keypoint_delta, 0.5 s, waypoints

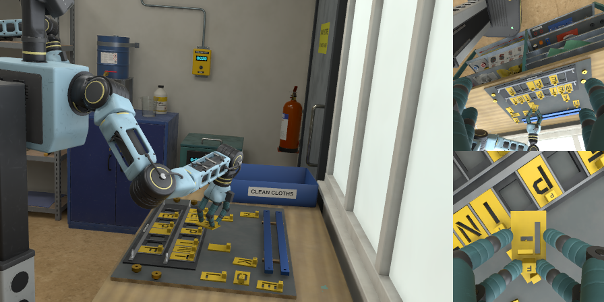R -10 555 1378, -19 97 15, 60 -1 80, 30, tips 19 -23 131, 19 23 131, -19 14 129, -19 -13 129. L -547 208 1595, 30 94 -15, 44 1 90, 112, tips 19 66 131, 19 -66 131, -19 -66 131, -19 66 131. Base. Camera 652, 2 23 97, 100 -7 0

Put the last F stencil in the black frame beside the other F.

R378510482509500466468500485t500501500i500500500m500488495r500512495 L499500499 B500500500
